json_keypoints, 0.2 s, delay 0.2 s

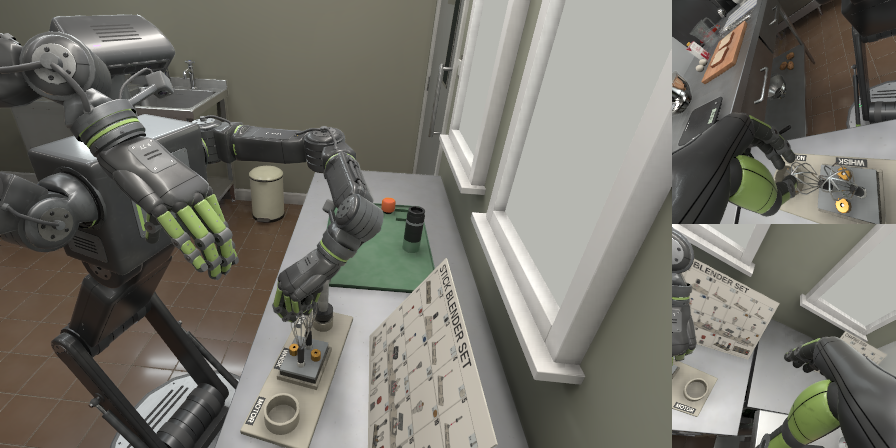R 391 -245 443, 0 0 -100, 100 0 0, 96, tips 15 -12 123, 21 106 124, 4 106 125, -13 107 122, -28 104 102. L 442 -53 193, 1 0 -100, 74 68 1, 14, tips 14 -35 122, 23 -64 125, 6 -64 125, -10 -40 65, -22 -39 58. Base. Camera 709 -551 721, -32 80 -51, 92 39 3
{"right": {"points": [391.6, -245.5, 562.8, 333.4, -245.3, 442.8, 449.4, -245.3, 442.7], "thumb": [15.0, -12.0, 123.1], "index": [21.1, 105.6, 124.2], "middle": [4.0, 106.3, 125.3], "ring": [-12.5, 106.7, 121.6], "little": [-28.1, 104.4, 102.2]}, "left": {"points": [441.1, -52.6, 312.9, 454.8, -41.5, 193.1, 430.1, -64.2, 192.8], "thumb": [14.1, -35.2, 122.2], "index": [23.5, -63.6, 125.1], "middle": [6.0, -63.8, 124.9], "ring": [-9.6, -40.0, 64.9], "little": [-21.5, -39.0, 58.5]}, "base": [0.0, 0.0, 0.000]}

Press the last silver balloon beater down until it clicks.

{"right": {"points": [392.4, -245.6, 562.8, 334.1, -245.3, 442.9, 450.1, -245.3, 442.6]}, "left": {"points": [448.0, -43.1, 338.1, 474.2, -17.6, 218.3, 422.3, -68.3, 218.0], "thumb": [15.6, -7.5, 124.0], "index": [23.6, -83.4, 125.2], "middle": [6.6, -83.1, 125.2], "ring": [-9.6, -40.1, 65.5], "little": [-21.4, -39.1, 58.6]}}
